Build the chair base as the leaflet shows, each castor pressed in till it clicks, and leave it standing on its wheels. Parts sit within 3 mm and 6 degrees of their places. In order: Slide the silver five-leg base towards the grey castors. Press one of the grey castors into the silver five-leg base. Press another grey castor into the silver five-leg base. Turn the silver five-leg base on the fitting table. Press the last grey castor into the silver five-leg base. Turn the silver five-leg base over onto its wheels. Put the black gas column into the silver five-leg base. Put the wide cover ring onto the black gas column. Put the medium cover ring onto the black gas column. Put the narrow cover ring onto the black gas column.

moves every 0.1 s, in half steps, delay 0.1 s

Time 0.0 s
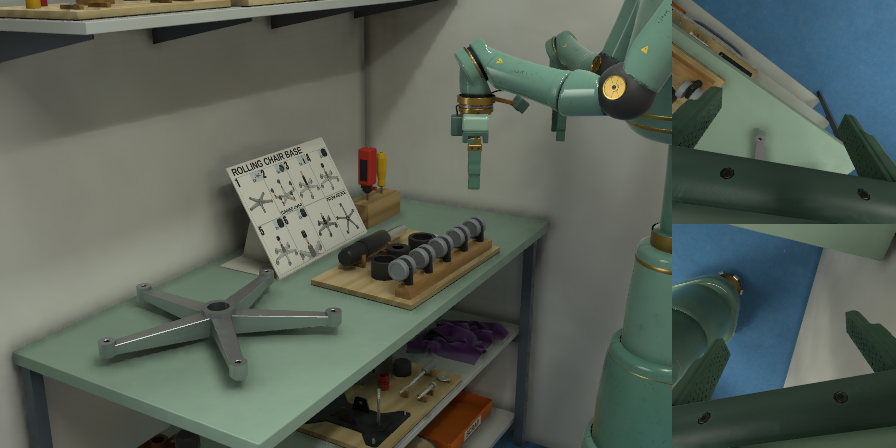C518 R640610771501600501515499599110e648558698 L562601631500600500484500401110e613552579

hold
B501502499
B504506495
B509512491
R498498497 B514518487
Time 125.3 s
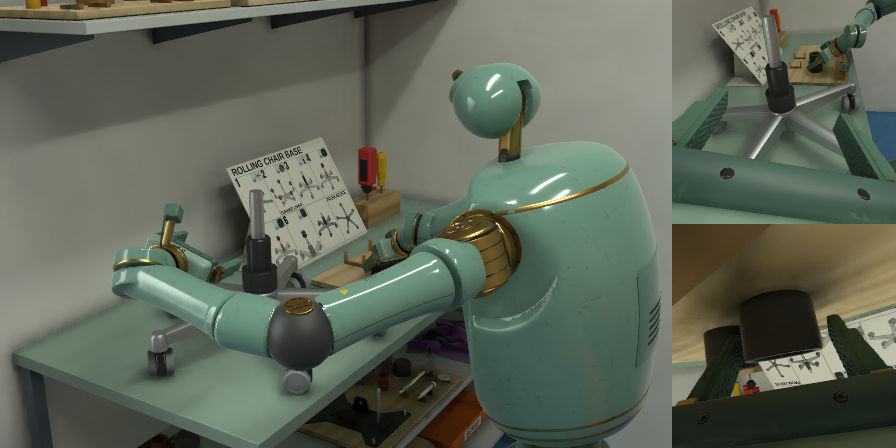C518 R523677717466563570410500455078e601634720 L443618584534517592586534462100e485615493

hold
R500498500500500500460
R501498499500500500460
R501498499500500500460
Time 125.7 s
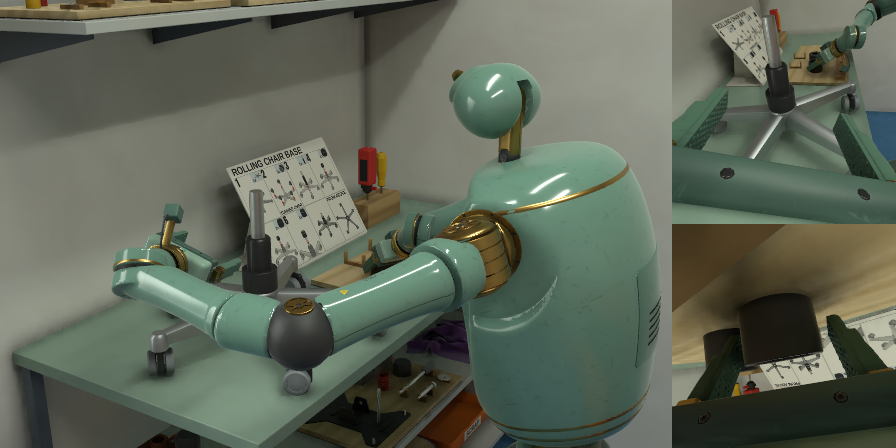C518 R523677717466563570411500455077e601634720 L443618584534517592586534462100e485615493

R500500500500500500490
R500500500500500500490
R500498500500500500490
hold
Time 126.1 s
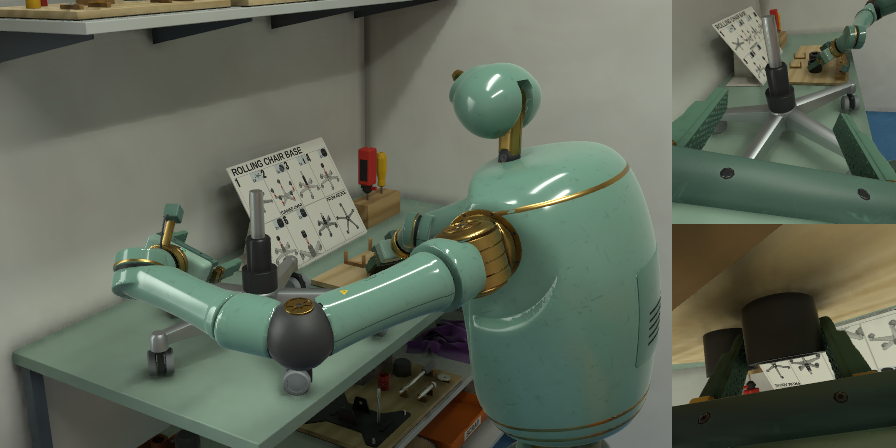C518 R523677717466563570410500455063e601634720 L443618584534517592586534462100e485615493

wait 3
R501484499
R501464499
R500438497
R494420492500496500500
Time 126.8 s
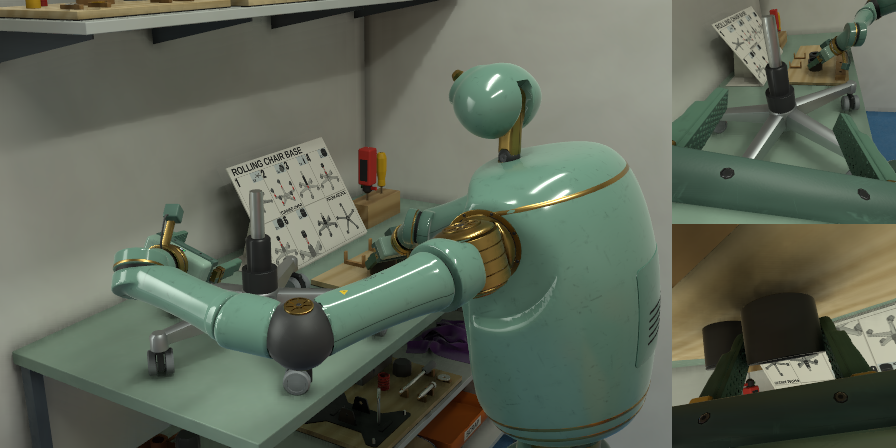C518 R523674717466563570411500455063e601633720 L443618584534517592586534462100e485615493

R480410480500490500500
R465412464500482500500
R452418446500476500500e448474502
R442424435501470501500
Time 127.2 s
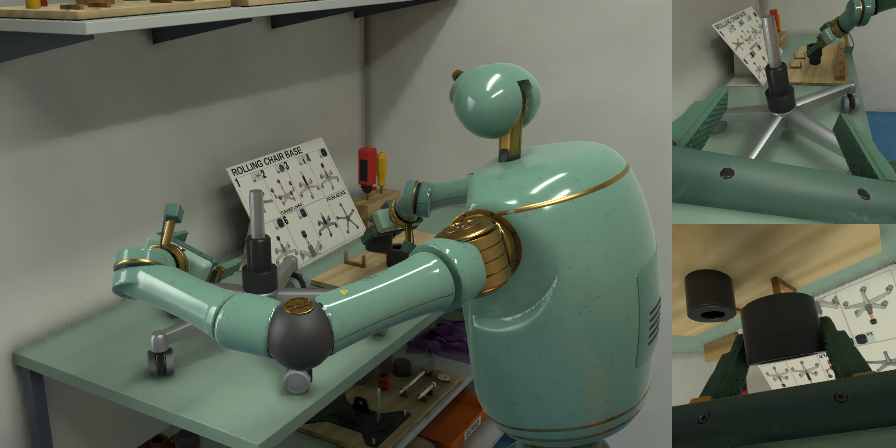C518 R519656713460563566414500449063e597628722 L443618584534517592586534462100e485615493

R438428431501468501500
R438430431500468500500
R439428430499468501500
R439426430499466501500
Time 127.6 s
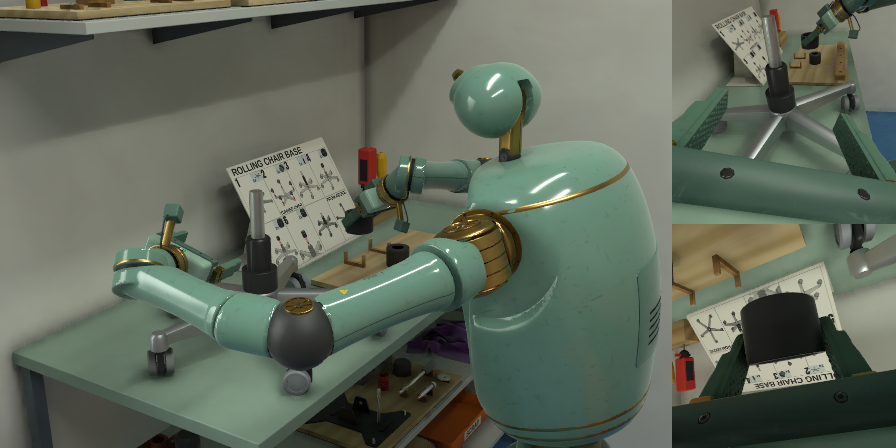C518 R506641699447563557428501431063e582623720 L443618584534517592586534462100e485615493

R441428428500466500500
R441428428500466500500
R441428428499468501500
R441428431500468503500
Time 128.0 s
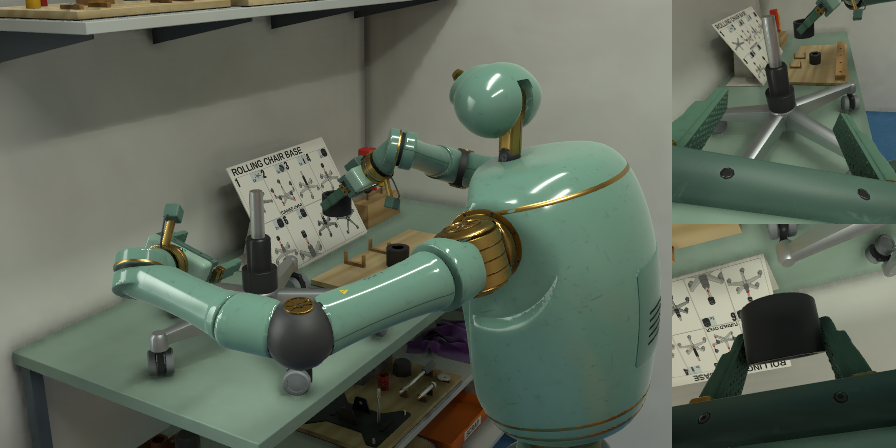C518 R493626684435564542446501416063e568616715 L443618584534517592586534462100e485615493

R442428430500468503500
R442428430499466501500e439484457
R442428430499466501500
R441430428500468503500
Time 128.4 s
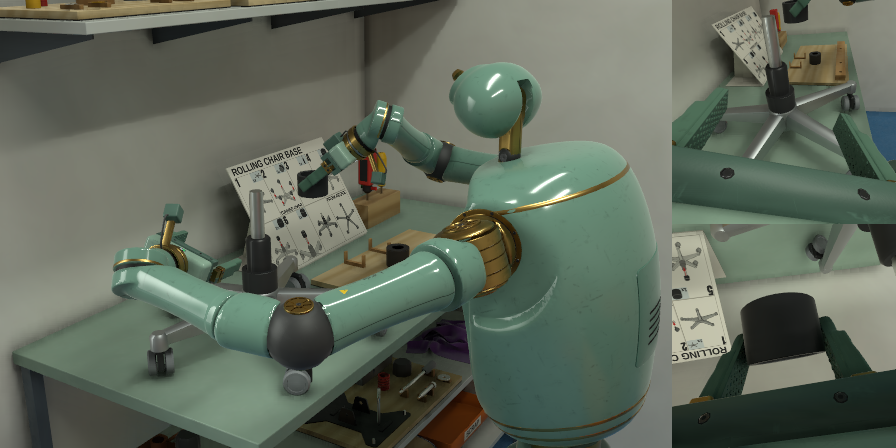C518 R480611669427564525468501405063e555611708 L443618584534517592586534462100e485615493

R440436426500470503500
R437446423500474503500
R433470422500482503500
R432492423499490501500e448502427
